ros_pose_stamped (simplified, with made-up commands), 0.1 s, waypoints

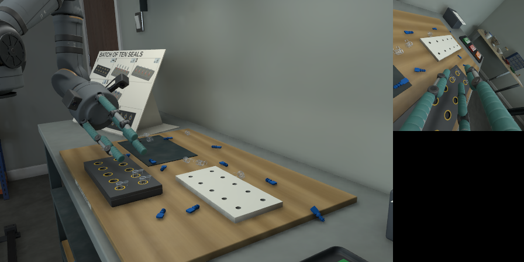R 421 -155 85, 18 -91 -38, 3 -38 92, 44. Base. Camera 223 -794 278, 47 85 -25, 87 -49 -4
pose: {position: {x: 0.4207, y: -0.1555, z: 0.0850}, orientation: {x: 0.829, y: 0.064, z: 0.066, w: 0.552}}
gripper: {position: 0.0436}
base: {forward: 0.0000, left: 0.0000, turn_left: 0.000}

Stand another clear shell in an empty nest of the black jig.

pose: {position: {x: 0.4229, y: -0.1213, z: 0.0846}, orientation: {x: 0.897, y: -0.090, z: 0.121, w: 0.416}}
